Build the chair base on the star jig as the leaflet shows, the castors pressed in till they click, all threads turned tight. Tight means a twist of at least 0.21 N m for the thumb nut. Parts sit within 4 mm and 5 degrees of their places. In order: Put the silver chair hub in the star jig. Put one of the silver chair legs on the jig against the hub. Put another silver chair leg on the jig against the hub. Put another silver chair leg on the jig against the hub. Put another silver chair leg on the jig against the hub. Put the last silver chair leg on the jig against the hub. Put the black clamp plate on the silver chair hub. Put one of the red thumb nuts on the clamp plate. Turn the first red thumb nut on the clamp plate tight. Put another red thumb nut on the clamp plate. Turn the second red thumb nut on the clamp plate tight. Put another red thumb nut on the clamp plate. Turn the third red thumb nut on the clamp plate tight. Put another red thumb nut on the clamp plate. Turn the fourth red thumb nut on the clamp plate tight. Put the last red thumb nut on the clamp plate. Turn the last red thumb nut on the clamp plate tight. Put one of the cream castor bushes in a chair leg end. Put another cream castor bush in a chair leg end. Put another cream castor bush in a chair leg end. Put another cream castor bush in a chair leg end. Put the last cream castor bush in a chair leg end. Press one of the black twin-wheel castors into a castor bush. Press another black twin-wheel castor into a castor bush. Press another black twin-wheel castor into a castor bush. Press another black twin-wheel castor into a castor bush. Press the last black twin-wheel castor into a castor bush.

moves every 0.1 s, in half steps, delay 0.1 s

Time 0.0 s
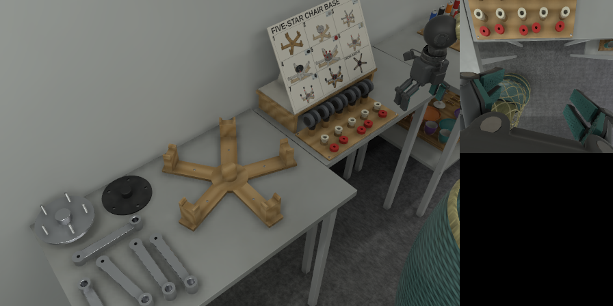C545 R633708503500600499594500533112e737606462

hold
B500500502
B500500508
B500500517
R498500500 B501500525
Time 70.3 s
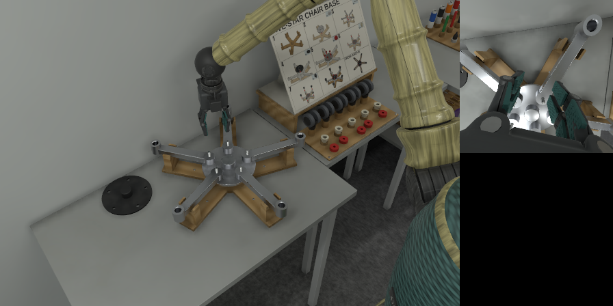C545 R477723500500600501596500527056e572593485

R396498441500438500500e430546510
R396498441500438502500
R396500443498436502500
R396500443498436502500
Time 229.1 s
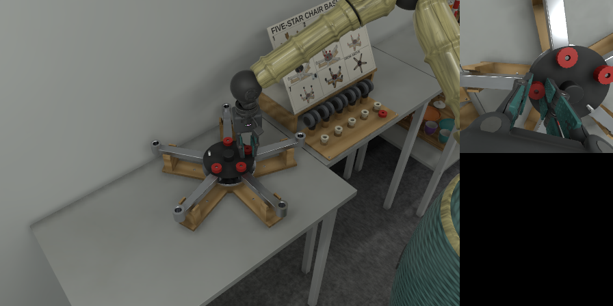C545 R504731483501600500400501499025e609619508

R500502500500610500500
R500502500500608500500
R500502500500608500500e480454449
R500502500500610500500
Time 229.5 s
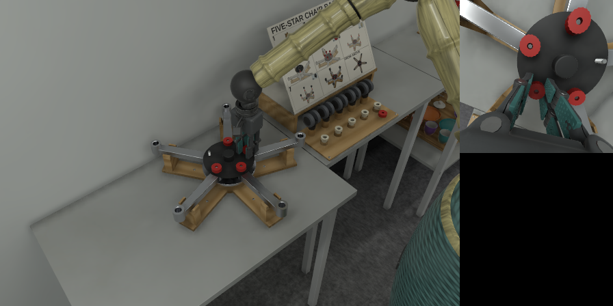C545 R504731483500600499431501573025e605609498

R500502500500610498500e471454440
R500502498500608498500
R500502498500608498500
R500502498500606498500e464462429
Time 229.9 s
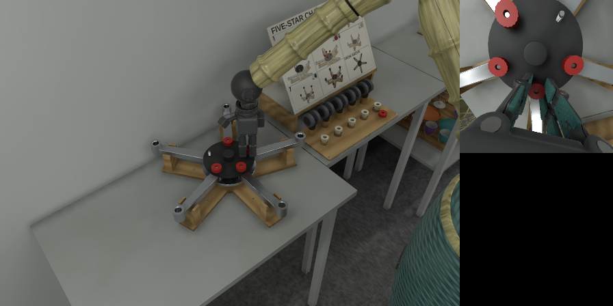C545 R504731483500600499508501600025e599599485

R500502498500608498500
R500502498500610498500
R500502498500610498500e459474421
R500502498500608498500
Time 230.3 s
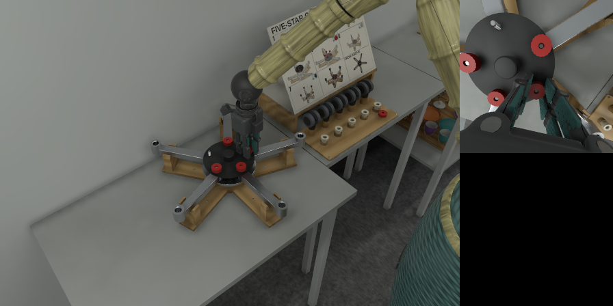C545 R504731483500600500579500562025e591590468

R500502498500608498500
R500502498500608498500
R500504498500608498500e455492422
R500504498500608498500
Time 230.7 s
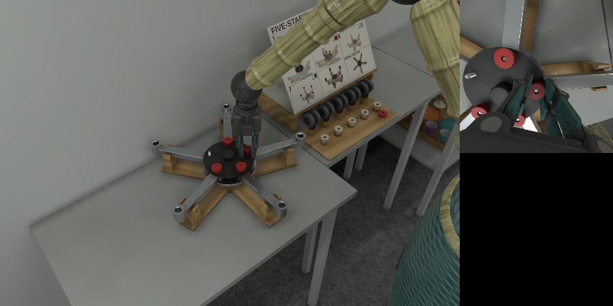C545 R504731483500600500599500484025e582586451

R500504498500608498500
R500504498500602498500
R500504498500590498500
R500504498500566498500
